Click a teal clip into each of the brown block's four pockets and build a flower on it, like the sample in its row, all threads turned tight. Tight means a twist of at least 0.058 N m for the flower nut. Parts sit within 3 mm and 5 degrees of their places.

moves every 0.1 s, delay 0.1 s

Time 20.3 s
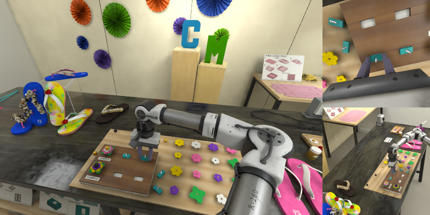C532 R480629353495600494402496519033e560567310

R499502500506500495500
hold
R499501500501500499500
R500500500
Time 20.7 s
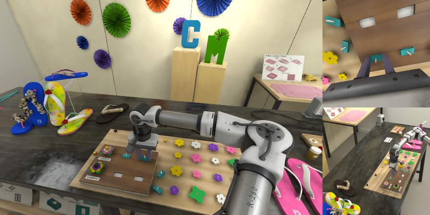C532 R480630353500600500402500519033e559565311

hold
R500500500
R500503500
R500507500
R500510500
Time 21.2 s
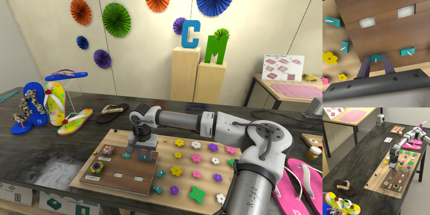C532 R480630353500600500402500519033e559565311

R500512500
R500508500
R500503500
R500500500
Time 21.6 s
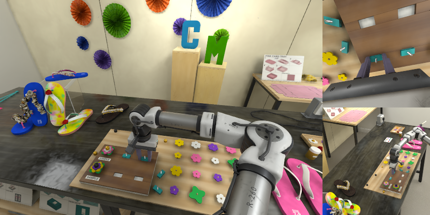C532 R479630353500600500402500519033e559565311

R500497500
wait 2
R500498500
R500499500500500500513
R500500500
hold
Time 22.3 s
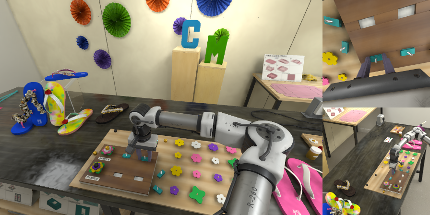C532 R480630353500600500402500519033e559565311

hold
hold
hold
R500498499
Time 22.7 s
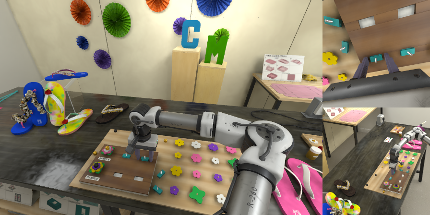C532 R480630353500600500402500519046e559565311

R500488499
R503477498500502500482
R514471489500512500500
R526472478500522500500
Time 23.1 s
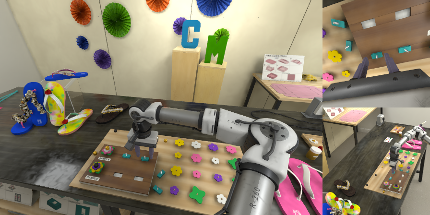C532 R482622351500600500403500526046e561560307

R535484471500529500500
R536497470499530500500
R528509477499523500500
R517514486499514500500
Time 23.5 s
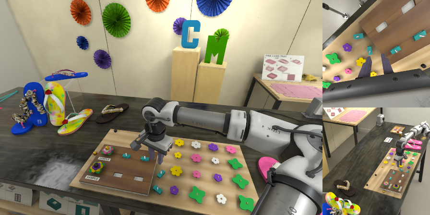C532 R495620340500600500420499560028e572556293

R508516493500507500500
R503514497500503500500
R501510499
R500506500
